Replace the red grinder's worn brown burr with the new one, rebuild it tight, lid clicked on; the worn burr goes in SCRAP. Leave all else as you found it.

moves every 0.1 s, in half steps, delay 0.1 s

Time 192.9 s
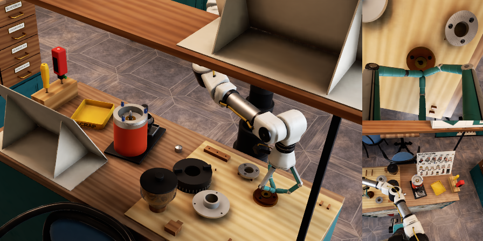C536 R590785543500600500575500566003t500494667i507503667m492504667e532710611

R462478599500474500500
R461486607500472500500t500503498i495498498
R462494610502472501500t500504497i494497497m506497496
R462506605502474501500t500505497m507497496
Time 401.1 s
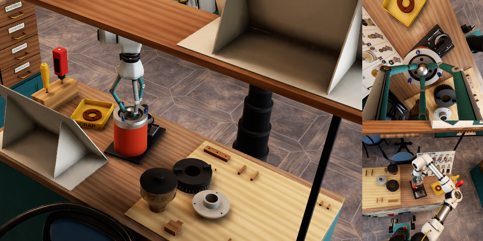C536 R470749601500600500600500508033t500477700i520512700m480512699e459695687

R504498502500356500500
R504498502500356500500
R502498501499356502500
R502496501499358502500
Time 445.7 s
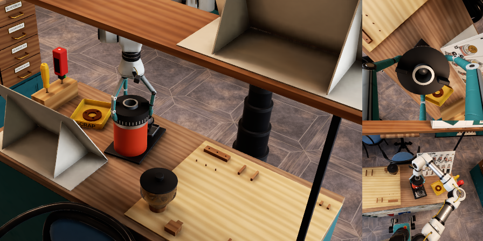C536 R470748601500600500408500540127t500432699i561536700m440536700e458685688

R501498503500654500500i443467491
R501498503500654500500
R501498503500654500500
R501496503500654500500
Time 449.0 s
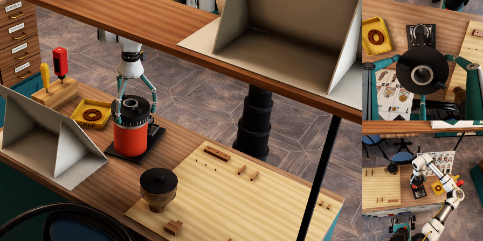C536 R470749601500600500568500427136t500426699i564538700m435538700e458689688

R504498502500362500500t500498501i500499500m501499500
R504498502500358500500t500499501
R502498501500358500500
R502498501500358500500t500501500
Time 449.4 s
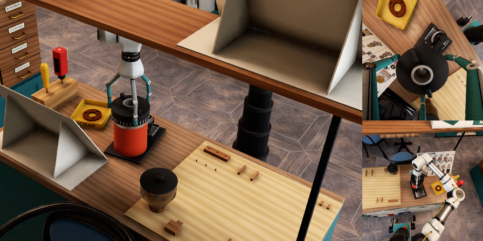C536 R470749601500600500600500492136t500425700i564537700m436538699e458688688

R502498501500358500500
R504496502499358502500
R504496502499356502500e498490504
R504496502499356502500
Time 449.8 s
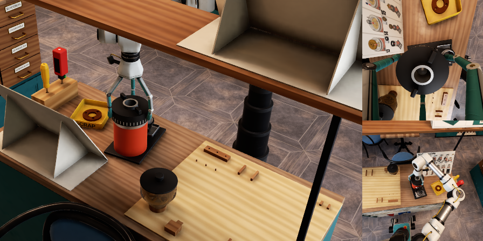C536 R470749601500600500577500563136t500426699i564537700m436538699e458687688

R502496501500356500500i501500500
R504498502500358500500
R503498499500358500500
R504498500500358500500
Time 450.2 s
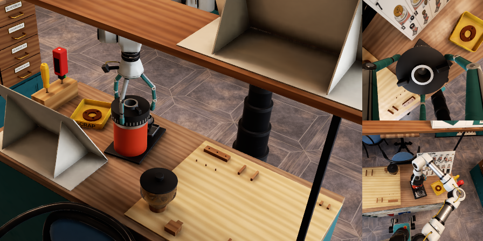C536 R470748601500600500512500599136t500426699i565537700m436538699e458686688

R504496500500356500500
R504496500500356500500
R502496501500356500500
R502498501500358500500
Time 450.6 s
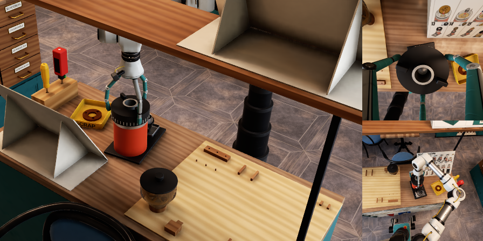C536 R470748601500600500439500579136t500426699i565537700m436538699e458686688

R502498501500358500500e499492502
R504498502500358500500
R504496502500358500500
R504498502500356500500
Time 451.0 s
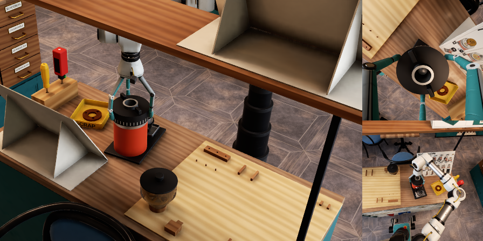C536 R470748601500600500401500515136t500426699i565537700m436538699e458685688

R502498501500364500500
R502498501500400500500
R502498501500442500500
hold
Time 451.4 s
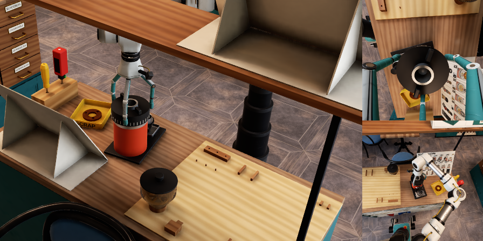C536 R470748601500600500410500457136t500426699i565537700m436538699e458685689

hold
R504498500
hold
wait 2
Rt500505500i496498500m504497500
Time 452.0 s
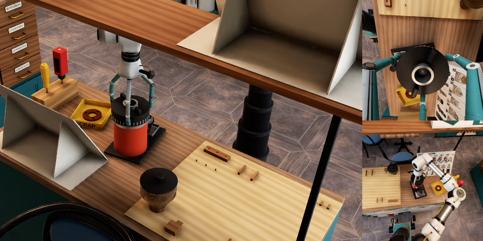C536 R470749601500600500411500453136t500426699i564537700m436537699e458685688

R504496502500502500500i491495500
R504496502500504500500t500505500i496498500m504497500
Rt500509501i490495501m511493501
R504496502499504502500t500528500i466481499m535479499
R502496501499508502500t500546496i443468492m557466492
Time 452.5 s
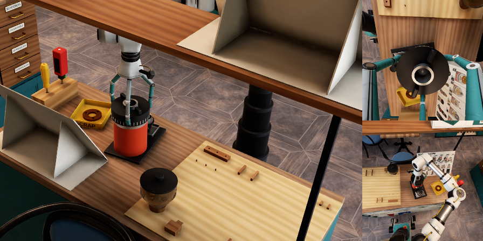C536 R470749601500600500411500455129t500430699i562535699m439536699e458685689

R502496501500528500500t500551494i435463488m564462488
R502496501500552500500i436464488m563462488
R501496498500588500500t500546495i440465489m559463489
R501496498500618500500t500544496i442467491m556464491
